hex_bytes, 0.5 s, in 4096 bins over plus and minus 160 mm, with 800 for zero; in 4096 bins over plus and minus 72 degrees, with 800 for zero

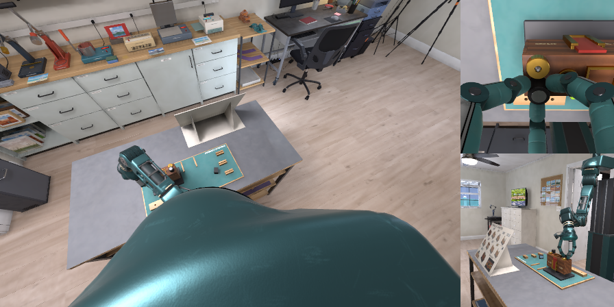R -416 714 266, 1 100 -1, 100 -1 -7, 22, tips 0 -17 152, 17 10 152, -18 10 153. Base. Camera 858, 0 87 50, 100 0 0

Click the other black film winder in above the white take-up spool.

80080A7EB800800800CCB8007D27F38238087F77D08147FD800800800
